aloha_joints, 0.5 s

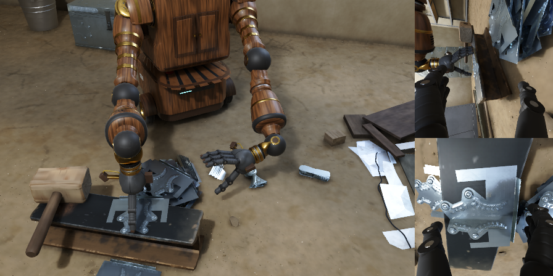R joints 50 19 50 12 -102 -167, 682 -436 150, 0 0 -100, -91 42 0, 126, tips 0 -86 139, 23 84 141, 0 83 141, -23 84 141. L joints 60 -15 2 74 -72 -114, 652 -167 149, -5 -96 -26, 2 26 -97, 126, tips 0 75 145, 23 -74 146, 0 -74 146, -23 -74 146. Torso joints 23. Camera 1569 -591 1004, -75 33 -57, 42 91 -2
[1.053, -0.258, 0.035, 1.289, -1.250, -1.986, 1.00, 0.000, 0.075, 0.145, 0.023, -0.074, 0.146, 0.000, -0.074, 0.146, -0.023, -0.074, 0.146, 0.881, 0.336, 0.869, 0.214, -1.772, -2.922, 1.00, 0.000, -0.086, 0.139, 0.023, 0.084, 0.141, 0.000, 0.083, 0.141, -0.023, 0.084, 0.141, 0.023]

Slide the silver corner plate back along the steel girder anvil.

[1.053, -0.258, 0.035, 1.288, -1.250, -1.985, 1.00, 0.000, 0.075, 0.145, 0.023, -0.074, 0.147, 0.000, -0.074, 0.146, -0.023, -0.074, 0.146, 0.827, 0.370, 1.179, 0.261, -1.925, -2.846, 1.00, 0.000, -0.086, 0.139, 0.023, 0.083, 0.141, 0.000, 0.083, 0.141, -0.023, 0.084, 0.141, 0.023]
